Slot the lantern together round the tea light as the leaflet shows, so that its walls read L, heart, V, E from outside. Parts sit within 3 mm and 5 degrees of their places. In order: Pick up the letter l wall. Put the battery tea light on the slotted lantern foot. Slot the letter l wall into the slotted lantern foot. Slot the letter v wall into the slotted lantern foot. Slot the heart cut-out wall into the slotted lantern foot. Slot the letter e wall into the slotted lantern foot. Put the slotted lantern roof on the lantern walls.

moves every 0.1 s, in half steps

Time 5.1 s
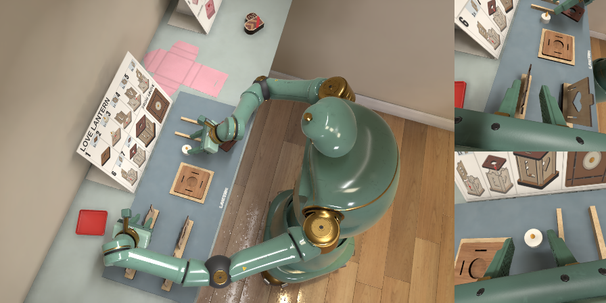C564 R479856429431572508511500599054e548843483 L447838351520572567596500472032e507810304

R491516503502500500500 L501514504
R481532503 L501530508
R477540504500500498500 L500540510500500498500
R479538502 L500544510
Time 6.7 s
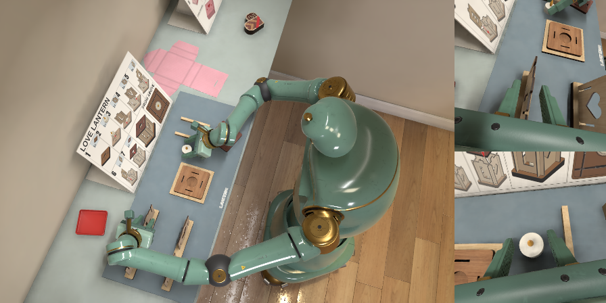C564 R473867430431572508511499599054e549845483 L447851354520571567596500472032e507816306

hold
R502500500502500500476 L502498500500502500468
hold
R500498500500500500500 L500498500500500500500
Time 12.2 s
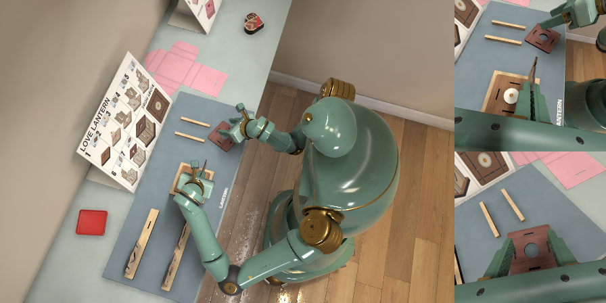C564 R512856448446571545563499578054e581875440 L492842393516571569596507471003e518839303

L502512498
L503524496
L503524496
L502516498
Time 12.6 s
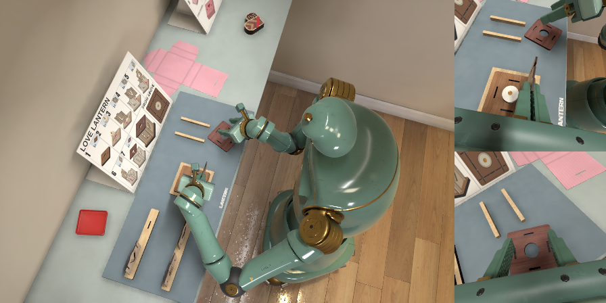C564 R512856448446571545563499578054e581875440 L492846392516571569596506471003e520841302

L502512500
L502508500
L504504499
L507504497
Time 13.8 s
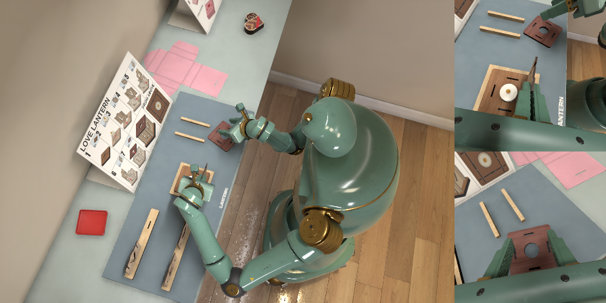C564 R512856448446571545563499578054e581875440 L493849392518571568596503471003e520842301

L498500502
Le501506506
hold
hold
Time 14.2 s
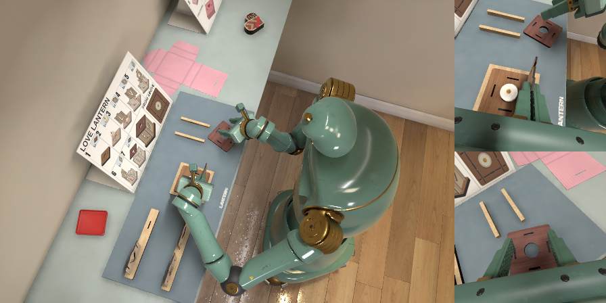C564 R512856448446571545563499578054e581875440 L492849393518571568596503471003e520842303

L498502500499500496500
L498506500
L498510500
L500508500500500498500
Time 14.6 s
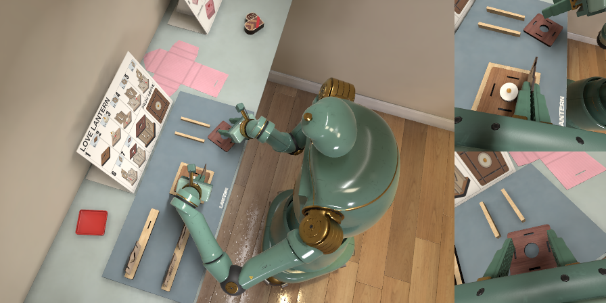C564 R512856448446571545563499578054e581875440 L492850393520571567596500471003e520842303

L500504500
hold
hold
L500504500500500500527
hold
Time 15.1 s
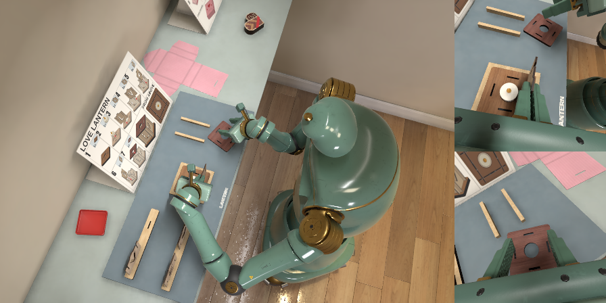C564 R512856448446571545563499578054e581875441 L492850393520571567596500471004e520842303

hold
hold
L500486498
L498466489
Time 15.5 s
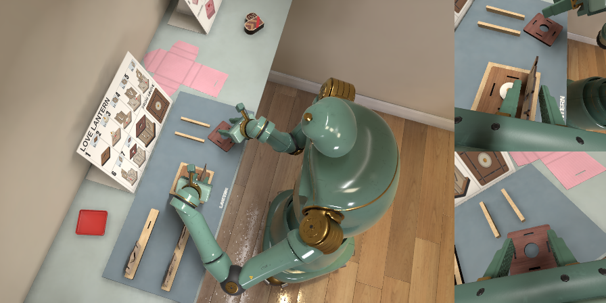C564 R512856448446571545563499578054e581875440 L492850392521571567596500471030e520842303

L491450480500492500500
L485446473500482498500
L471456466500464498500
L458478462500444500500e521510471
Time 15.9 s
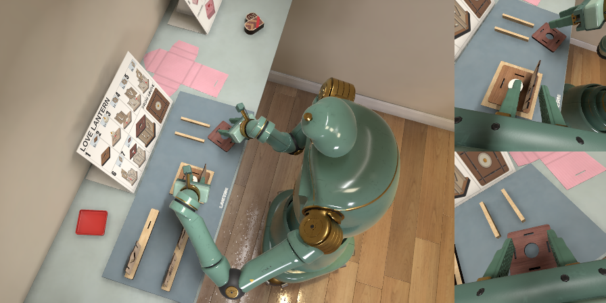C564 R512856448446571545563499578054e581875440 L487840387511571569599499486030e519838299

L450494459500430500500e529520473
L447498454498426500500e529518475
L446498450498424500500e522512480
L446500448500422502500e514500476
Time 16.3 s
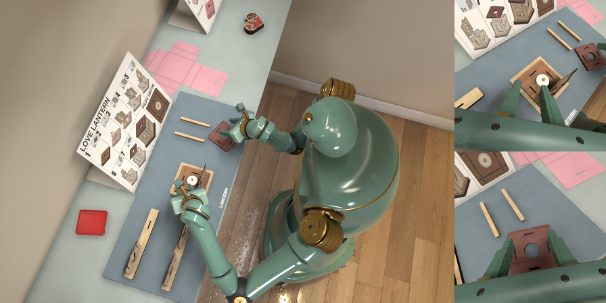C564 R512856448446571545563499578054e581874441 L476839376473572564591498540030e525841293

L446500448500422502500e504474466
L449498446498422500500e493446462
L453496447498426500500e485436469
L458498450500432500500e480426474
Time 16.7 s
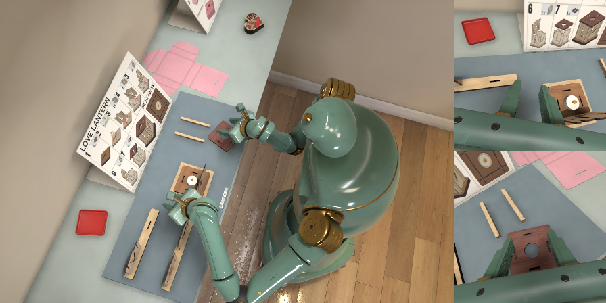C564 R512856448446571545563499578054e581874440 L464839365442573538554499584030e524832286

L464500453500436500500e474398475
L466498453500438500500e470374485
L466498449500438500500e474374499
L465498447500434500500e472388521
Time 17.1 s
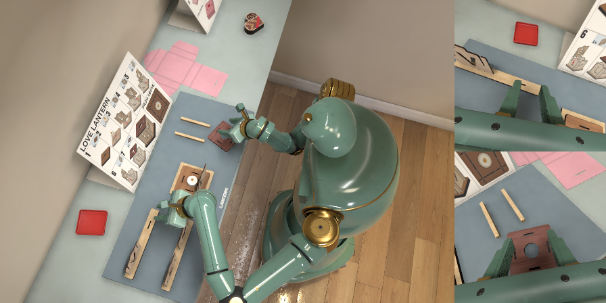C564 R512856448446571545563499578054e581875440 L456839355431573506508499600030e518807283

L463498443498428500500e468408543
L464498441498424498500e467424557
L466498441498422498500e470428566
L469498444498422500500e473434572
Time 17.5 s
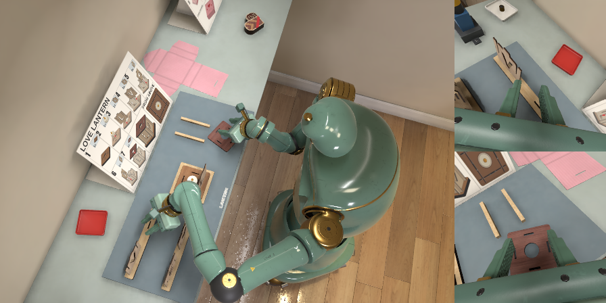C564 R512856448446571545563499578054e581874441 L447839341440573468453500588030e512789294

L469498446498422500500e475442581
L471500448500424500500e475464585
L474502451500426500500
L479518458500440498500
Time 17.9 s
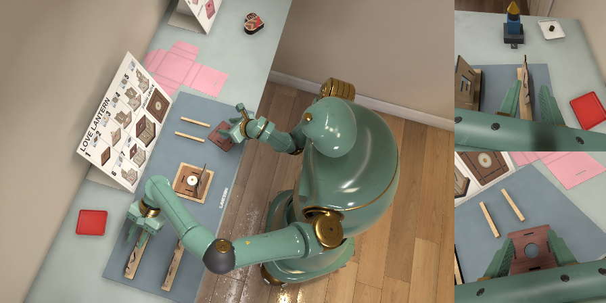C564 R512856448446571545563499578054e581875440 L440839329467572439412500547030e506782311

L486544467500460498500
L492556476500478498500
L497552485
L499534492
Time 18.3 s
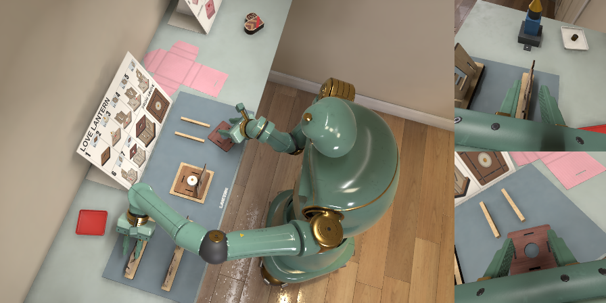C564 R512856448446571545563499578054e581875440 L437849323481573434404501528030e504790317

L502514498
L502504502
hold
hold
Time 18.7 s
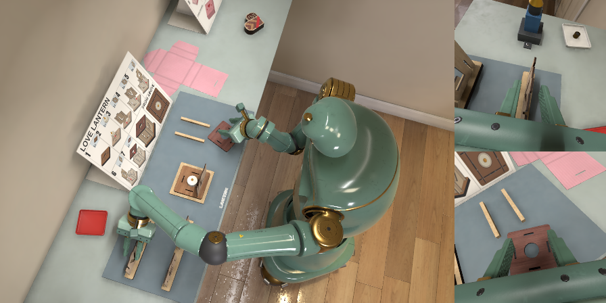C564 R512856448446571545563499578054e581875440 L437851323481573434404501529030e503791317

hold
L502500500500500500470
hold
hold
hold
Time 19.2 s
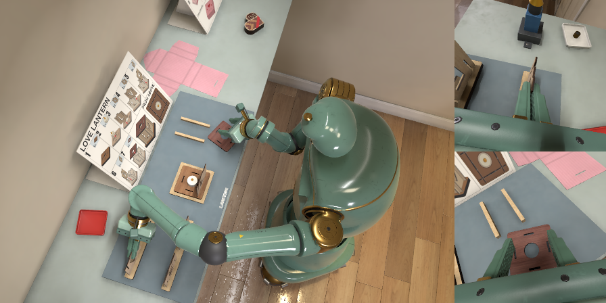C564 R512856448446571545563499578054e581875440 L437851323481573434404501529003e503791317

L502494500
L502476500
L502456502500504500500
L505452515500520500500
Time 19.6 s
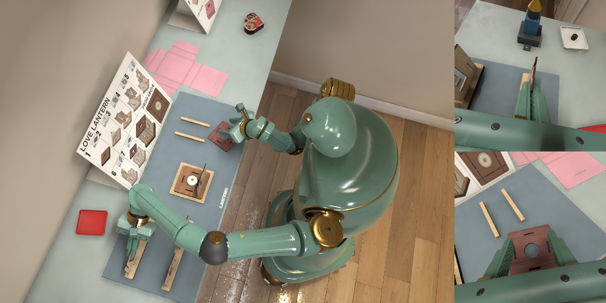C564 R512856448446571545563499578054e581875440 L437846323480573434405501530003e504788316

L509460530498538500500
L514478545498556500500
L518492556500568500500
L519498562500574500500
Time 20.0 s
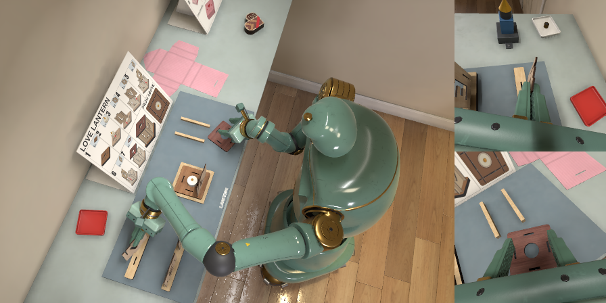C564 R512856448446571545563499578054e581875441 L440841332455572447424501565003e508782306

L521500565500576498500
L523500567500576498500
L525500567500578500500
L527500568500578500500
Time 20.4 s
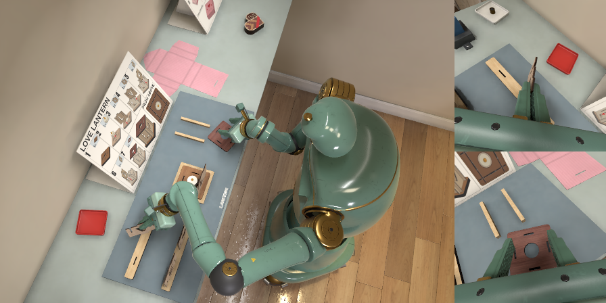C564 R512856448446571545563499578054e581875440 L445840347433572480473502596003e513783295

L529500568500578500500
L530500570500578500500
L532500569500578500500e520512467
L533500567500578500500
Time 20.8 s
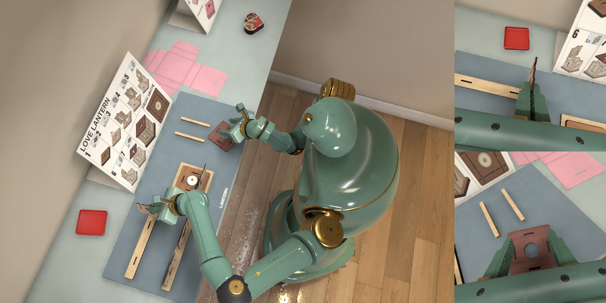C564 R512856448446571545563499578054e581875440 L452840362433572520531503595003e517787286

L535500567500578500500
L537500566500578502500
L539498564500576502500
L539498564500576500500
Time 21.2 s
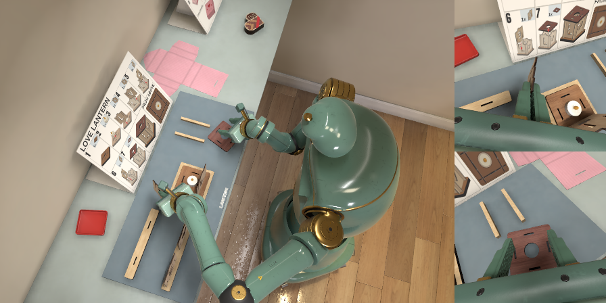C564 R512856448446571545563499578054e581875440 L460840377454572553579505562003e518788284

L540500562500578500500
L540500560502578502500
L540500558502576502500
L539500554500570500500
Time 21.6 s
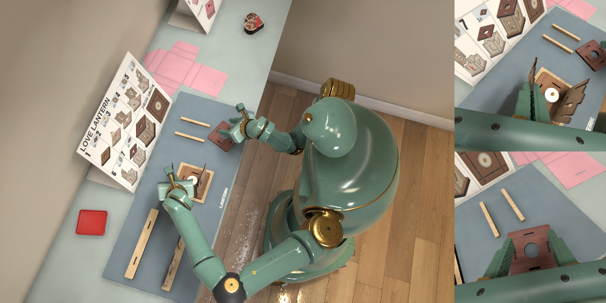C564 R512856448446571545563499578054e581875440 L469840390490571569600506508003e513793291

L534500547500562500500
L525506531500544500500
L515512517500526500500
L507508507502512500500
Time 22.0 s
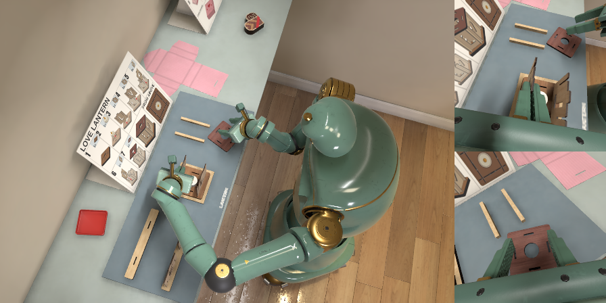C564 R512856448446571545563499578054e581875440 L475842397515571569596506473003e508796300

hold
L502500500
hold
L500502500
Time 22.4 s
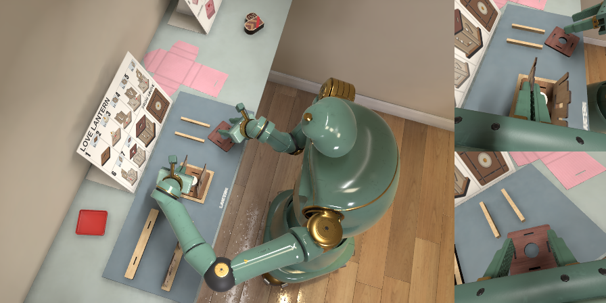C564 R512856448446571545563499578054e581875440 L475842397516571569596506472003e508797300

L502510500
L504518503498502502500
L504518503
L502516502500500500500
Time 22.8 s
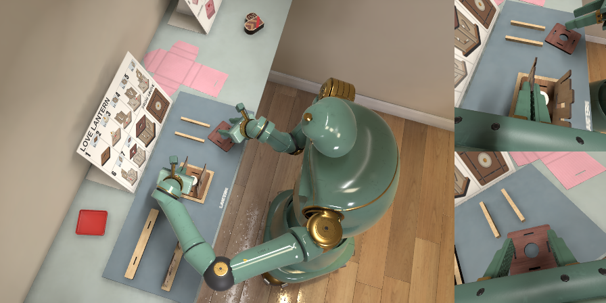C564 R512856448446571545563499578054e581875440 L476845398516572568595506471003e508798301

L502512500
L502506498
L504502499
L507502497
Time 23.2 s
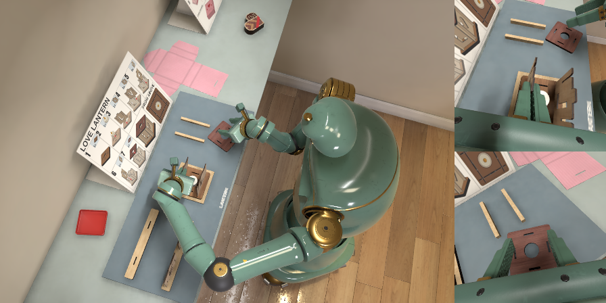C564 R512856448446571545563499578054e581875440 L476847398516571569596507471003e508799300

L509502497
L509502497
L511500498
hold
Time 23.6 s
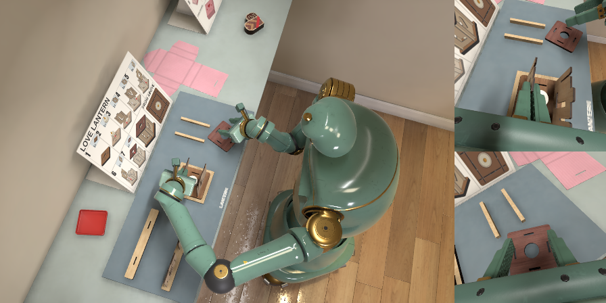C564 R511856448446571545563499578054e581875440 L477847397514571569596508472003e508799299

L502502500497500493500
L498504502497500491500
L495504503497502491500
L496504501497502493500
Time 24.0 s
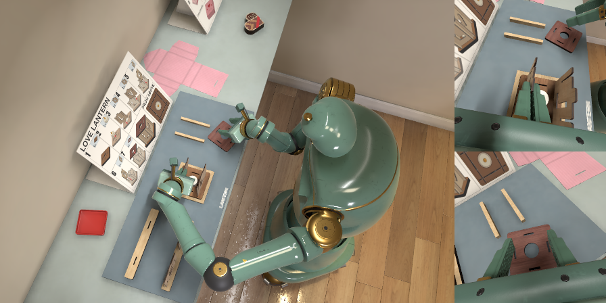C564 R512856448446571545563499578054e581875440 L476848398518571568596504471003e507800301

L498502502499500496500
L500500500
hold
hold
L500502500498500498500
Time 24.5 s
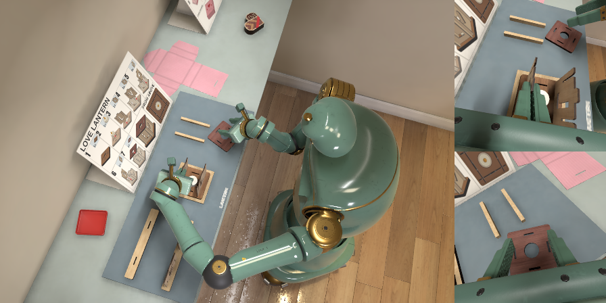C564 R512856448446571545563499578054e581875440 L475849398519571568596502471003e507800302

L498506502499500496500
L498508500499500496500
L500506500
L502504500
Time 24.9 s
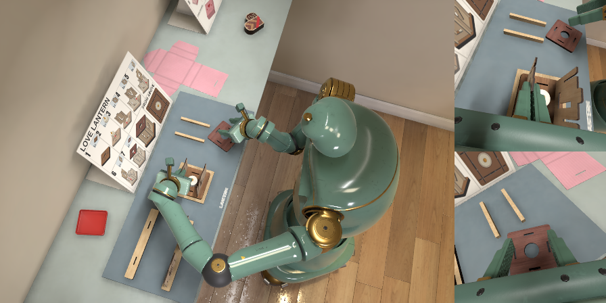C564 R512856448446571545563499578054e581875440 L475850398521571567596499471003e506801303

hold
hold
L500502500498500500525
hold
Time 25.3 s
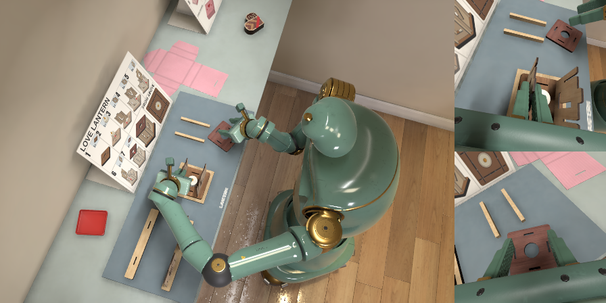C564 R512856448446571545563499578054e581875440 L475850398520572567596499471023e506801304

L500502500500500500500
hold
L500494498
L499478492
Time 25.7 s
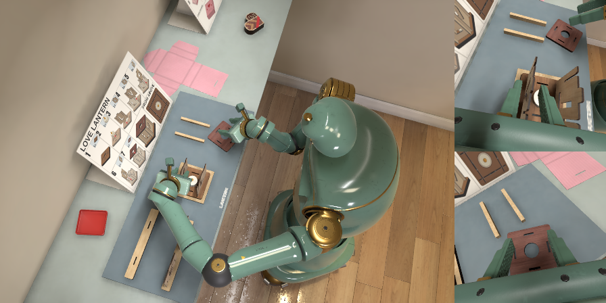C564 R512856448446571545563499578054e581875440 L475850398521571567596499471028e506801304

L499458486
L499448473
L499446457498500500500e513466472
L502458429496500501500e525470452
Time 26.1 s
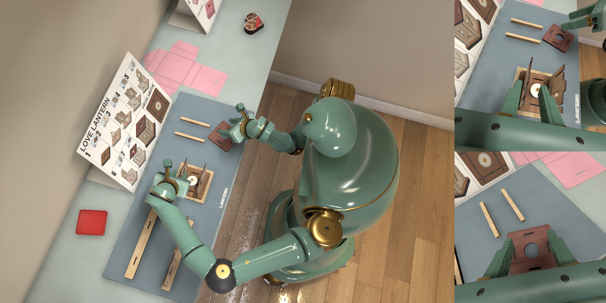C564 R512856448446571545563499578054e581875440 L474839390520572566596500472028e509795299

L507472404494500501500e533478439
L510480388492502501500e542482432
L511482382492502501500
L513486382491500503500
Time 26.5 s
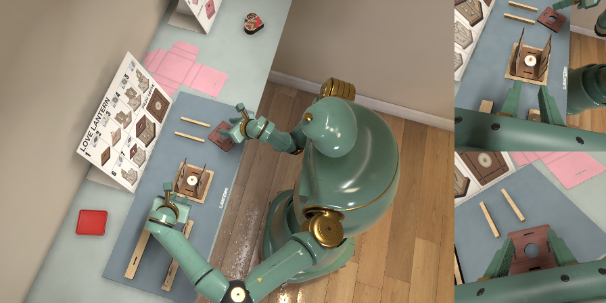C564 R512856448446571545563499578054e581874441 L476834365519576563596500472028e518791284

L512496386491500503500
L511516406492502501500
L510538433494502499500
L509556463496500499500
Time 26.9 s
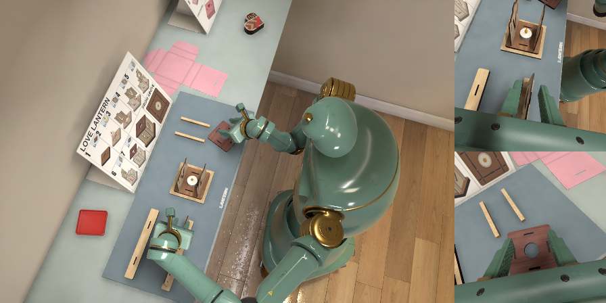C564 R512856448446571545563499578054e581874441 L478839347518578559596500471028e527793274

L507566485496500499500
L504556499
L503542507
L503522505
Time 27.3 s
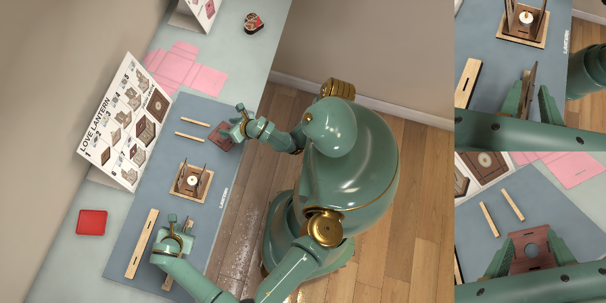C564 R512856448446571545563499578054e581874441 L479851347519579558596499471028e527797273

hold
L500498500500500502500
L500498500
L502498500500500500472
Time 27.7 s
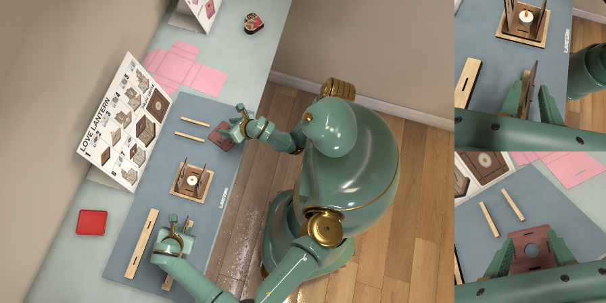C564 R512856448446571545563499578054e581874441 L479851347518579558596500471028e527797273

hold
hold
L500500500
L500496500e500494500
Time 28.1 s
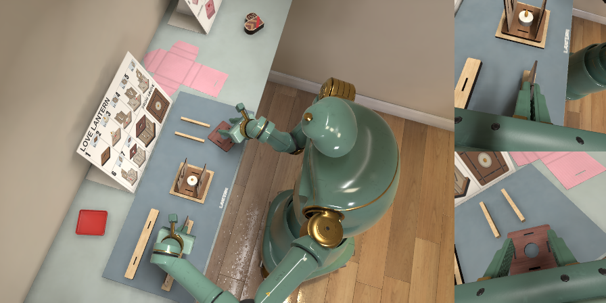C564 R512856448446571545563499578054e581874441 L479851347518579558596499471003e527797273

L500478500e500486500
L502458502e502480500
L502444511500494500500
L502438521500484500500
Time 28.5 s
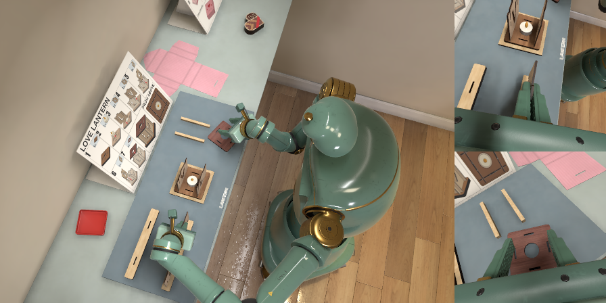C564 R512856448446571545563499578054e581874441 L479841349516579559597499475003e528794273

L502442545500466500500
L502450569500450500500
L503456584500438502500
L506460590502432502500
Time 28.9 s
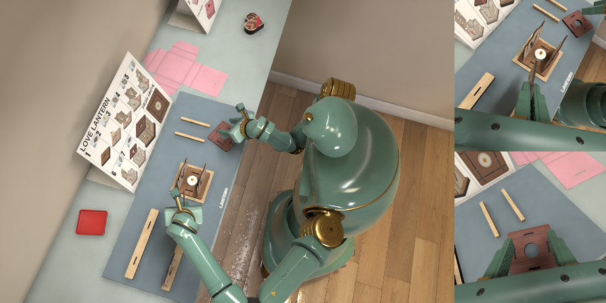C564 R512856448446571545563499578054e581874441 L479831364492580559599499515003e528790273

L506462590502432500500
L506464590502432500500e462448554
Re497502493 L508464593502430500500e456432577
L510462593502428502500
